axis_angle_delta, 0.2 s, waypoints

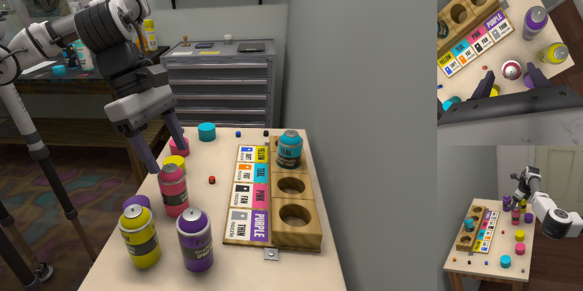R 686 -318 988, 30 -19 -93, -54 -84 0, 70. Camera 766 -722 1248, 3 85 -52, 100 -6 -6

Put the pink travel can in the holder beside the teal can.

position: 0.1 0.0 -1.0
